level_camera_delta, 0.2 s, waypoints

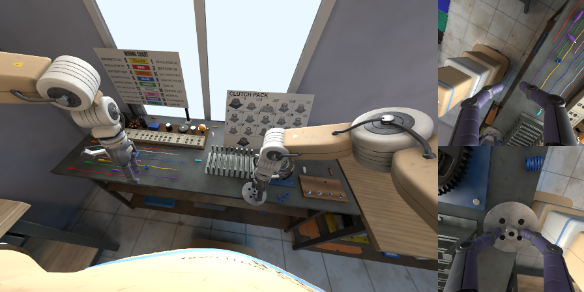R 157 611 263, 0 100 0, 3 0 -100, 32, tips 0 -24 146, 0 24 146. L -278 435 245, -2 99 -11, -38 10 92, 27, tips 0 22 146, 0 -22 147. Base. Head 8 49. Camera 1436, 0 76 65, 100 0 0

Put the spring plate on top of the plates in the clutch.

R500500500501501500489t500507500i500495500 L501500500500500500499t500500500i500500500 B500500500
